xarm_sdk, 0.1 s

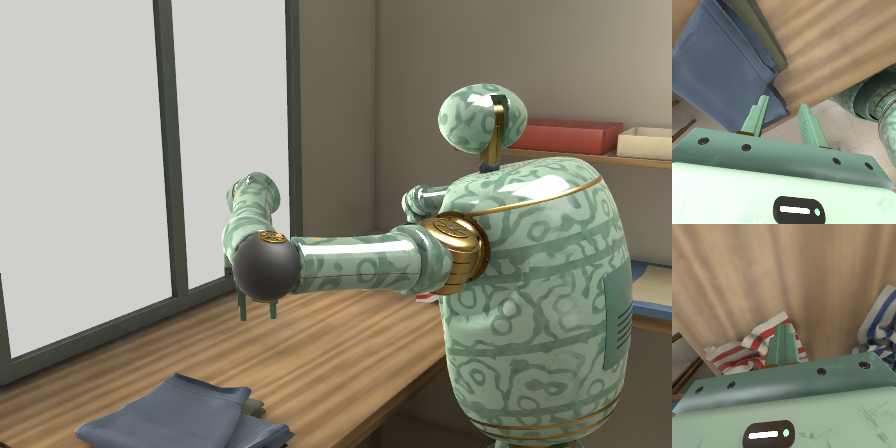R 473 -404 69, 0 0 -100, 100 -1 0, 0. L 431 317 217, -1 0 -100, -74 -67 1, 42. Base. Camera -345 1243 685, 53 -81 -25, -84 -55 -1
right.set_servo_cartesian([473.1, -403.8, 68.8, -179.9, -0.2, 89.2])
right.set_gripper_position(0)
left.set_servo_cartesian([430.7, 316.5, 216.8, 179.7, 0.2, -48.0])
left.set_gripper_position(325)
base.move(0.0, 0.0, 0.0)

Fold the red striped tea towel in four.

right.set_servo_cartesian([465.6, -409.6, 36.8, -180.3, -0.5, 90.4])
left.set_servo_cartesian([430.8, 316.6, 216.8, 179.7, 0.1, -48.0])
base.move(0.0, -0.1, 0.0)
